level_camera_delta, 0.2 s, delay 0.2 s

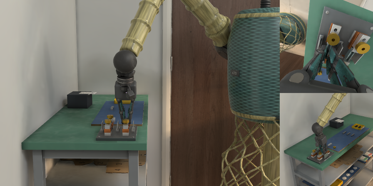R -54 328 1456, 1 97 23, -100 0 2, 12. Camera 394, 0 16 99, 100 0 0

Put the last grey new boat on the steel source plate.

R500502500494500500496
